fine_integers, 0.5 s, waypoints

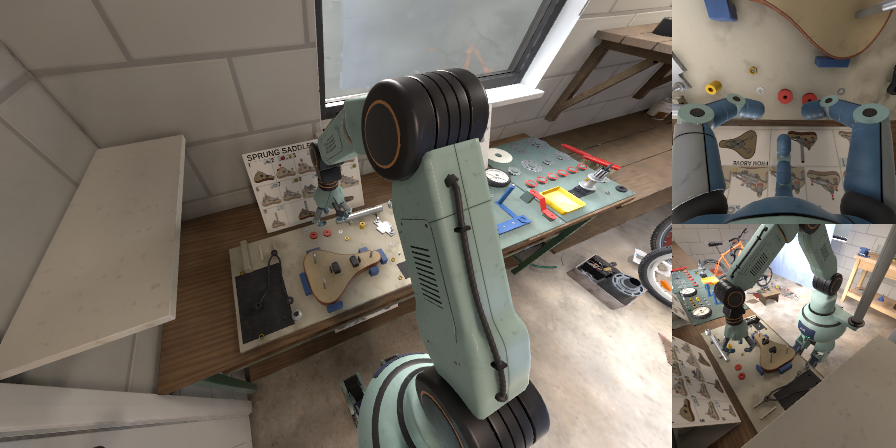R 514 20 128, -1 0 -100, 49 87 0, 44, tips 0 -32 134, 25 15 133, -25 15 133. Base. Head -22 51. Camera 43 182 709, 59 -23 -77, -37 -93 0
51395,1963,12828,-8009,-30305,43,4435,0,-3185,13383,2546,1458,13321,-2545,1460,13322,0,0,0,-3761,8860

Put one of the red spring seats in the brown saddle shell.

53878,2310,4987,-8032,-30367,8,4141,0,-2862,13229,2539,1407,13271,-2539,1410,13271,-2,0,0,-3747,8864
